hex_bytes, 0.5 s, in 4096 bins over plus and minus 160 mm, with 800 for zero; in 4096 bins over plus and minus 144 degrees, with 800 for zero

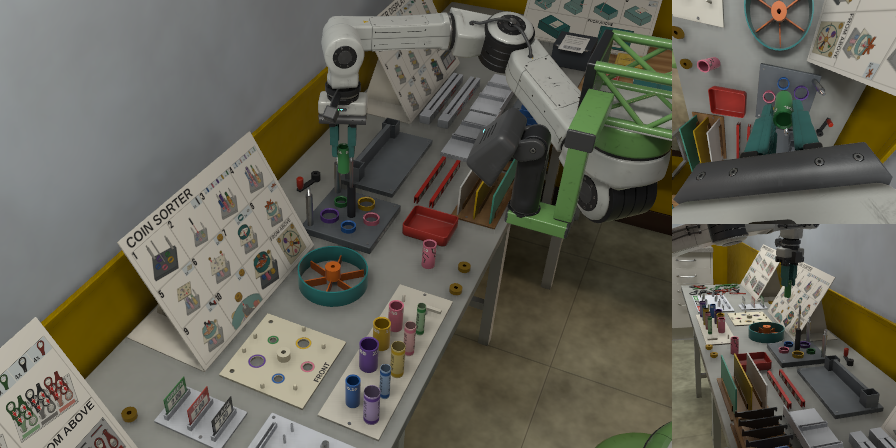R 7 841 1316, 0 100 0, -100 0 9, 24. Base. Camera 1098, -1 62 78, 100 1 0

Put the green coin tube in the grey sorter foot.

3248A18A8800800800DAA800800800
